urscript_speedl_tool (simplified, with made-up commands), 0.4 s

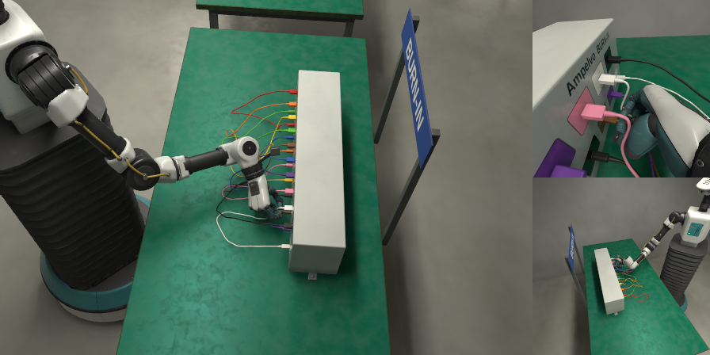R 87 1303 785, 64 76 -13, -21 0 -98, 0, tips 17 38 107, 19 53 109, 7 43 65, -10 41 57, -21 40 52. Base. Camera 1344, 3 82 57, 100 -3 0

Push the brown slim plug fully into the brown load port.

speedl(in_tool([0.006, 0.004, 0.004, -0.02, 0.02, -0.09]), a=5)
rq_move(255)
set_thumb([0.000, 0.000, 0.000])
set_index([0.000, 0.000, 0.000])
set_middle([0.000, 0.002, -0.003])
set_ring([-0.002, 0.003, -0.002])
set_little([-0.001, 0.002, -0.002])
set_base([0.000, 0.000, 0.000])
